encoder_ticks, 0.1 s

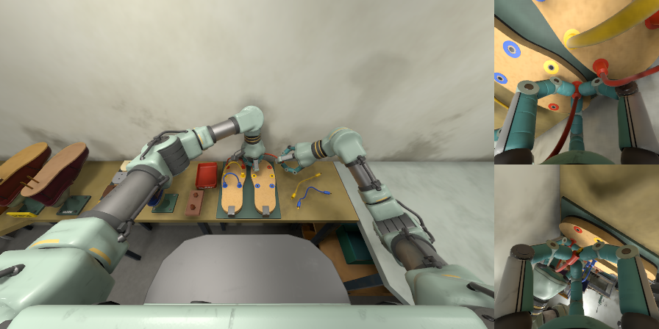R joints 37 32 -24 101 102 -97 -106, 545 -133 86, 27 66 -70, -96 21 -17, 13, tips 0 -16 131, 11 7 132, -13 7 131. L joints 74 3 -78 63 108 -108 -16, 567 -30 39, -1 -6 -100, 32 94 -6, 7, tips 0 12 132, 10 -5 131, -10 -6 131. Torso joints 369. Base. Head 0 49. Camera 104 -1 581, 66 0 -75, 0 -100 0
2463,2412,1770,3202,3207,942,840,13,0,-16,131,11,7,132,-13,7,131,2888,2082,1159,2763,3274,815,1863,7,0,12,132,10,-5,131,-10,-6,131,369,0,0,2048,2049,2602

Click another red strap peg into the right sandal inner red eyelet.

2464,2412,1770,3199,3208,942,838,0,0,-11,128,10,3,130,-13,4,131,2873,2078,1160,2749,3255,830,1846,0,0,-4,121,-11,6,113,11,6,113,369,0,0,2048,2049,2601
